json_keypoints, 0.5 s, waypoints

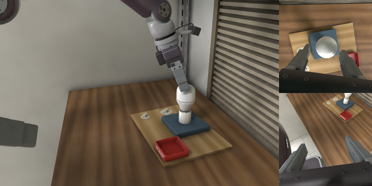R 277 -10 267, 24 74 -63, 97 -20 13, 94. L 587 412 169, 34 0 -94, 0 -100 0, 71. Camera 482 -258 434, -4 91 -41, 100 2 -4
{"right": {"points": [248.9, -98.3, 342.8, 221.9, 1.8, 259.7, 332.6, -20.9, 274.6]}, "left": {"points": [546.2, 411.7, 282.2, 587.0, 366.2, 169.3, 586.9, 457.5, 169.4]}}

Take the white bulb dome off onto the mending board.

{"right": {"points": [249.4, -98.4, 342.5, 222.5, 1.8, 259.5, 333.2, -20.9, 274.4]}, "left": {"points": [558.8, 408.2, 247.0, 599.6, 362.7, 134.1, 599.5, 454.0, 134.2]}}
